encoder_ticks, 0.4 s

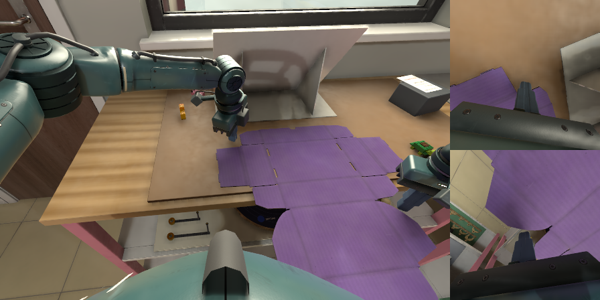R joints 114 89 -124 120 -95 81 -122, 339 -405 21, 1 -1 -100, 46 89 0, 0. L joints 97 6 -109 70 97 -66 -54, 551 -21 35, 17 -9 -98, 87 -45 19, 0. Torso joints 262. Base. Head 0 46. Camera 110 0 431, 70 0 -72, 0 -100 0
3350,3063,636,3412,966,2974,665,0,3156,2117,806,2848,3147,1292,1436,0,262,0,0,2048,2049,2568

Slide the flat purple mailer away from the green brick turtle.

3347,3063,635,3412,964,2970,665,0,3146,2116,803,2846,3139,1300,1437,0,262,0,0,2048,2051,2567
